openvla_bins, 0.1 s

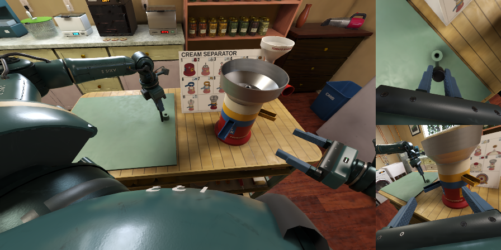R 290 51 400, -64 -44 63, 76 -49 44, 99. L -127 -83 641, 13 60 79, 61 58 -54, 24. Base. Head 31 48. Camera 528, 0 -67 -74

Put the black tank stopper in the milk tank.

128 128 128 128 128 128 230 128 125 125 128 128 128 0 128 128 128 128 128
